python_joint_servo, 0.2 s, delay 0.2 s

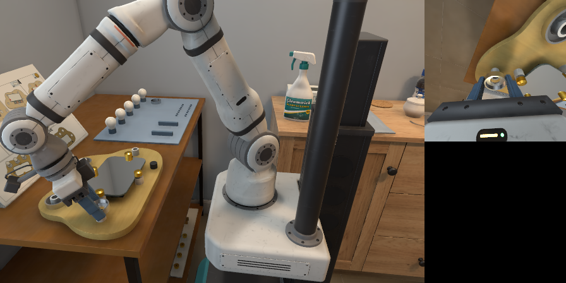R joints -35 23 106 1 74 0, 402 241 837, -32 -21 -92, 57 -82 -1, 46. Torso joints 320. Base. Camera 80 702 1261, 12 -88 -46, -99 -13 0
arm.servo_j([-0.608, 0.398, 1.844, 0.012, 1.291, -0.002])
arm.gripper.move(0.046)
torso.move(0.320)
base.move(0.000, 0.000, 0.000)

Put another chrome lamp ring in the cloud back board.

arm.servo_j([-0.605, 0.378, 1.870, 0.014, 1.248, -0.007])
arm.gripper.move(0.036)
